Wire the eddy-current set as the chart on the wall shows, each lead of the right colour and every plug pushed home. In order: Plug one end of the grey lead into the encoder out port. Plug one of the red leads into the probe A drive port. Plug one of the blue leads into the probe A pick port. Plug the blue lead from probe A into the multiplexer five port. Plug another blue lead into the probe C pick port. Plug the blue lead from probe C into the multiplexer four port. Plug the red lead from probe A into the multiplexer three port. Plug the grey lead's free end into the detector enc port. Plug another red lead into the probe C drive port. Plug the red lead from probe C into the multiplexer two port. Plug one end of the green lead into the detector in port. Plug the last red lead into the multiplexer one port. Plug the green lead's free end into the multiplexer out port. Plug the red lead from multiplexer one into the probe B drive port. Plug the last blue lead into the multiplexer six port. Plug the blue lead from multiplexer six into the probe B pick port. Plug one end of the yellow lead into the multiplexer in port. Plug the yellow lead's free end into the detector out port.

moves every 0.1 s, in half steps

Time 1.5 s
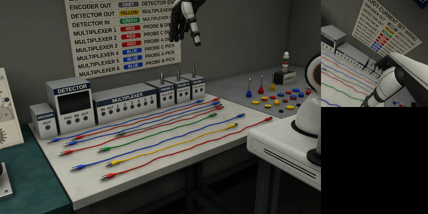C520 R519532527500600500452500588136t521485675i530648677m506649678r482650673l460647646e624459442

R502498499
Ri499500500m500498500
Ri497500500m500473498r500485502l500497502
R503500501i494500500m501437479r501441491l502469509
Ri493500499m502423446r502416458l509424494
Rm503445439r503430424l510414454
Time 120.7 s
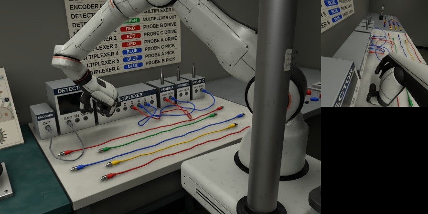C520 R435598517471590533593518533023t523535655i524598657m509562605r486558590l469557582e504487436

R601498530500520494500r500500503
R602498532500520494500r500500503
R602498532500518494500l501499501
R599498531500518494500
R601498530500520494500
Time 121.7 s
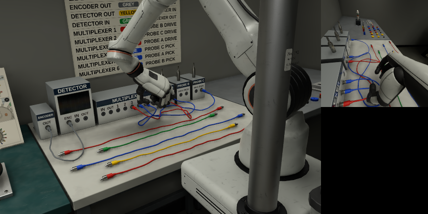C520 R490598535490592539599510500023t523536655i524598657m509562605r486558594l470555584e522478444

R597502532500518496500
R596504530501518493500
R599508531501518493500
R596510530500518494500
R598512529500518494500
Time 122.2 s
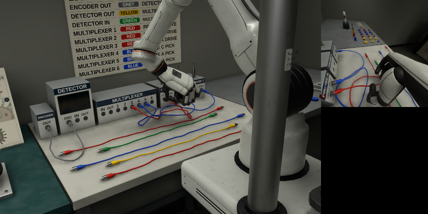C520 R517600544501592539599506484023t523536655i524598657m509562605r486558594l470555584e530479451

R596516530500518496500
R596518530500518496500
R597518532501518493500
R594518531501518493500
R591520528500516496500
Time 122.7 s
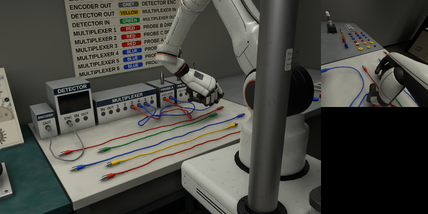C520 R544605552511592538595502468023t523536655i524598657m509562605r486558594l470555584e537483460

R579518524500512496500
R557510518501508497500
R529504508
hold
R499498498
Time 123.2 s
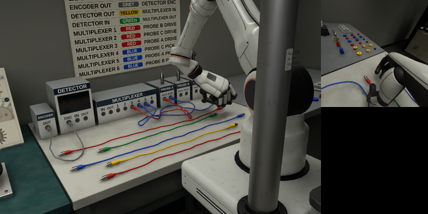C520 R557608557515592537592501462023t523536655i524598657m509562605r486558594l470555584e541486465

hold
R501502502t501503500i500497500
R507514517500506500500t501505500i500495500
R515530531500510500500i501495500
R513538527t500503500i500495500
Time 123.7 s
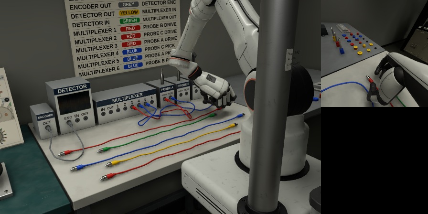C520 R558610559516592537591501459018t524539655i524595657m509562605r486558594l470555584e541491470

R506534510502502499500i501495500
R503524501502502499500t500502500i500495500
R500516500t500502500i501494500
Rt500503500i500495500
R501506497t500503500i500495500
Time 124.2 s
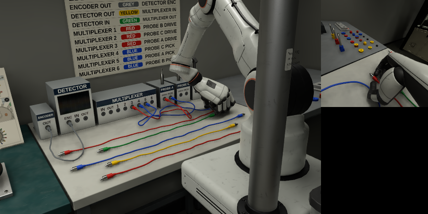C520 R559617562517591537590500456010t525543655i525586657m509562605r486558594l470555584e540495473

Rt500503500i500495500
Rt500503500i501495500
Rt499504500i500495500
Ri500496500
Rt499504501i500496501
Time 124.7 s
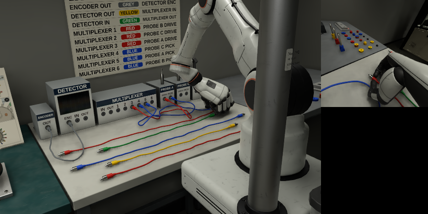C520 R559617563517591537590500456003t525547654i526581656m509562605r486558594l470555584e540495473

R502504495t499500500i500499500
Rt500503499i501496498m500500498r500500497l500501498
Rt500506498i501494497m500500495r500500496l501501496
Rr500500496
Rm500500495r500500496l501501496
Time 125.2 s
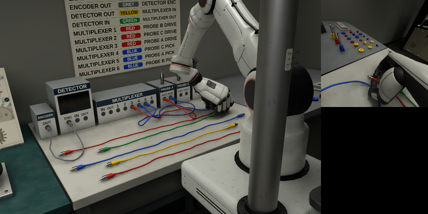C520 R559617562517591537590500456000t525549654i526578656m509562601r486557590l470556581e540495473

Ri501495498m500500496r500500496l501501497
Rt500506499m500500496r500500496l501501497
Rm500500496r500501496l500501497
Rm500500496r500501496l500501497
Rt500506498m500500496r500501496l500501497
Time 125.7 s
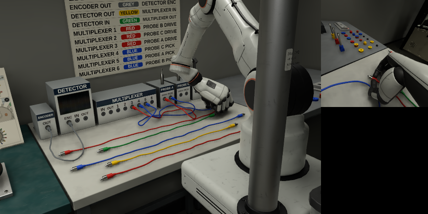C520 R559617562517591537590501456000t525550654i526578656m509562594r486558584l470558576e540495473

Rm500501496r499501496l500501497
R503500497t500507498i501493497
R509478501499494498500t500509497i501492496m500502498r499502498
R520452507501488497500i501491496m500501498
R545438521500480496500r500502499l500500499
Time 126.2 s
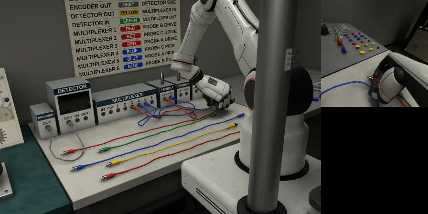C520 R561613563517591538592500460000t524550654i526577656m509564590r486560580l469559573e542492471

R570440534501472491500
R582448542500466489500
R585452543502464488500
R591450539503464490500
R584454526503466490500
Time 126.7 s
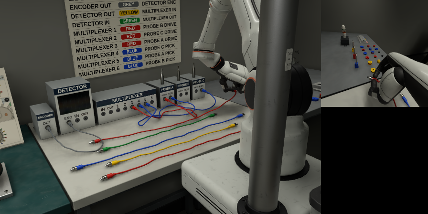C520 R583598575511590542599492491000t524550654i526577657m509564589r486561580l469559572e554483465

R536472505504466488500
R482494488504464488500
R432512491504466490500
R405520506503466490500
R396524516502464488500
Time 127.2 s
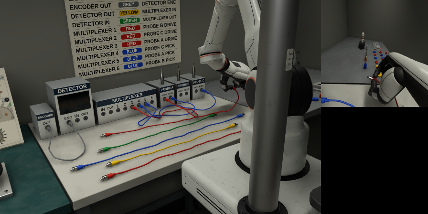C520 R579597576506589546596483520000t524550654i526577657m509564589r486561580l469559572e553478460

R399526522503464490500
R402530525501466491500
R409530531501466493500
R434528533502472495500
R460524534501482497500
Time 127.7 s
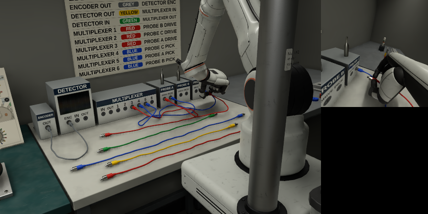C520 R550606584499588547581473552000t524550654i526577657m509564589r486561580l469559572e546484465

R482514520
hold
R502496499503498501500
Rt501505498i501495498r500501499
Rt501504498i501496498
